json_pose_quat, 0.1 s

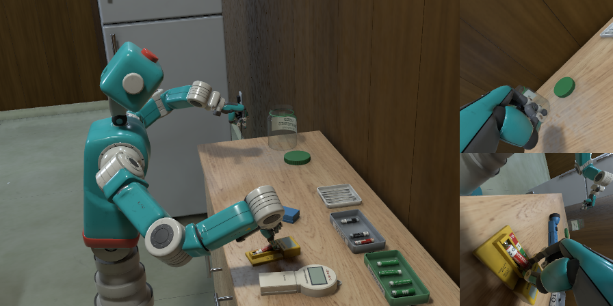R 370 -289 28, 30 2 -95, -6 100 0, 1, tips 9 22 82, 12 36 83, 4 29 47, -7 27 41, -14 26 37. L 399 200 119, 32 -5 -95, -94 -17 -31, 0, tips 14 -29 53, 12 -31 82, 4 -29 49, -6 -26 44, -15 -26 39. Camera 175 -1256 660, 11 91 -39, 99 -15 -7
{"right": {"position": [0.370, -0.289, 0.028], "rotation": [0.150, -0.032, 0.988, 0.007], "gripper": 0.001, "thumb": [0.009, 0.022, 0.082], "index": [0.012, 0.036, 0.083], "middle": [0.004, 0.029, 0.047], "ring": [-0.007, 0.027, 0.041], "little": [-0.014, 0.026, 0.037]}, "left": {"position": [0.399, 0.200, 0.119], "rotation": [0.084, -0.751, 0.639, -0.140], "gripper": 0.000, "thumb": [0.014, -0.029, 0.053], "index": [0.012, -0.031, 0.082], "middle": [0.004, -0.029, 0.049], "ring": [-0.006, -0.026, 0.044], "little": [-0.015, -0.026, 0.039]}}

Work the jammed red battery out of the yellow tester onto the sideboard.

{"right": {"position": [0.370, -0.290, 0.028], "gripper": 0.000, "thumb": [0.012, 0.039, 0.075], "index": [0.014, 0.019, 0.075], "middle": [0.004, 0.029, 0.045], "ring": [-0.007, 0.027, 0.040], "little": [-0.014, 0.026, 0.036]}, "left": {"position": [0.398, 0.201, 0.119], "thumb": [0.014, -0.029, 0.054], "index": [0.011, -0.032, 0.082], "middle": [0.005, -0.029, 0.050], "ring": [-0.007, -0.026, 0.044]}}
